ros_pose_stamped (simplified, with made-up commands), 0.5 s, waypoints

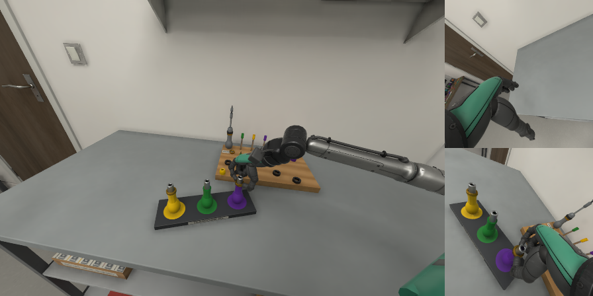R 456 -222 95, -5 14 -99, 96 29 -1, 14, tips 17 26 107, 18 66 108, 7 45 66, -10 41 59, -21 41 53. L 507 329 287, 0 0 -100, -100 0 0, 96, tips 15 12 123, 21 -106 124, 4 -106 125, -13 -107 122, -28 -104 102. Base. Head -20 23. Camera 153 -32 437, 80 -32 -51, -35 -94 5
right_pose: {position: {x: 0.4564, y: -0.2221, z: 0.0951}, orientation: {x: -0.593, y: -0.802, z: -0.040, w: 0.061}}
right_gripper: {position: 0.0138}
right_thumb: {thumb_x: 0.0170, thumb_y: 0.0262, thumb_z: 0.1066}
right_index: {index_x: 0.0176, index_y: 0.0656, index_z: 0.1080}
right_middle: {middle_x: 0.0066, middle_y: 0.0445, middle_z: 0.0663}
right_ring: {ring_x: -0.0098, ring_y: 0.0413, ring_z: 0.0592}
right_little: {little_x: -0.0212, little_y: 0.0408, little_z: 0.0531}
left_pose: {position: {x: 0.5067, y: 0.3291, z: 0.2874}, orientation: {x: 0.707, y: -0.707, z: 0.000, w: 0.000}}
left_gripper: {position: 0.0960}
left_thumb: {thumb_x: 0.0151, thumb_y: 0.0120, thumb_z: 0.1231}
left_index: {index_x: 0.0211, index_y: -0.1057, index_z: 0.1242}
left_middle: {middle_x: 0.0040, middle_y: -0.1062, middle_z: 0.1253}
left_ring: {ring_x: -0.0125, ring_y: -0.1069, ring_z: 0.1215}
left_little: {little_x: -0.0281, little_y: -0.1044, little_z: 0.1022}
base: {forward: 0.0000, left: 0.0000, turn_left: 0.000}
head: {pan: -0.357, tilt: 0.401}

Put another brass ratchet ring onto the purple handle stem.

right_pose: {position: {x: 0.4565, y: -0.2221, z: 0.0953}, orientation: {x: -0.595, y: -0.801, z: -0.039, w: 0.056}}
right_gripper: {position: 0.0179}
right_thumb: {thumb_x: 0.0170, thumb_y: 0.0229, thumb_z: 0.1070}
right_index: {index_x: 0.0176, index_y: 0.0687, index_z: 0.1075}
right_middle: {middle_x: 0.0066, middle_y: 0.0445, middle_z: 0.0664}
right_ring: {ring_x: -0.0099, ring_y: 0.0413, ring_z: 0.0593}
right_little: {little_x: -0.0209, little_y: 0.0408, little_z: 0.0525}
left_pose: {position: {x: 0.5070, y: 0.3291, z: 0.2872}, orientation: {x: 0.707, y: -0.707, z: 0.000, w: 0.000}}
head: {pan: -0.345, tilt: 0.407}
